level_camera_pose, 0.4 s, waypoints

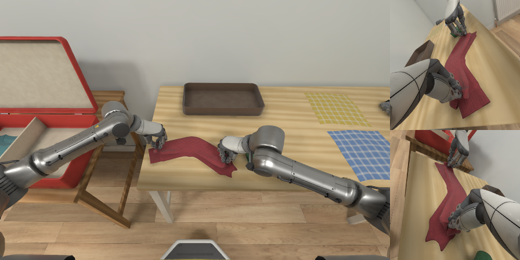R 126 603 344, 0 100 0, -78 0 62, 0, tips 17 41 136, 24 54 135, 7 55 136, -12 51 131. L -162 602 411, 0 100 0, -96 0 -28, 0, tips 17 -41 136, 25 -56 136, 7 -57 136, -12 -52 131. Base. Head 0 50. Camera 1468, 0 77 64, 100 0 0
R532651336500600500422500562000t500500500i500500500m500500500r500500500 L459650353500600500404500472000t500500500i500500500m500500500r500500500 B500500500 E500500

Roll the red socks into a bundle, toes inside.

R532655333t503522492i498492496m500494498r500501500 L459654350500600500404500472000t503478492i498512495m499507497
